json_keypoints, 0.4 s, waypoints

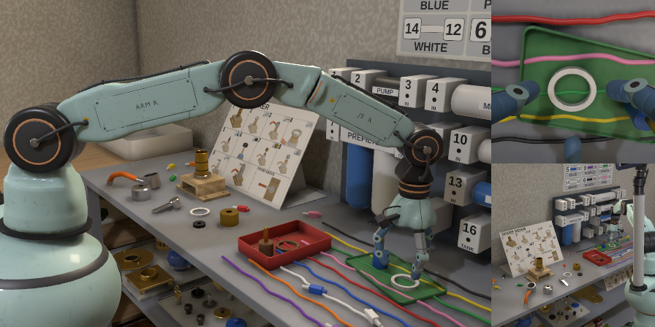R 511 -426 53, 0 1 -100, 59 81 1, 68, tips 0 -42 146, 36 21 146, -36 21 146. Base. Camera -345 -907 547, 63 72 -29, 75 -66 -1
{"arm": {"points": [510.9, -426.9, 172.8, 485.2, -461.3, 52.4, 536.7, -390.2, 53.2], "thumb": [0.0, -42.1, 146.3], "index": [36.5, 20.7, 146.3], "middle": [-36.2, 20.6, 146.2]}, "base": [0.0, 0.0, 0.000]}

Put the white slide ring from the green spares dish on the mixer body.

{"arm": {"points": [511.5, -428.9, 162.8, 486.5, -464.5, 42.6, 538.3, -393.0, 43.0], "thumb": [0.0, -42.2, 146.3], "index": [36.8, 20.8, 146.3], "middle": [-36.6, 20.5, 146.3]}, "base": [0.0, 0.1, 0.000]}
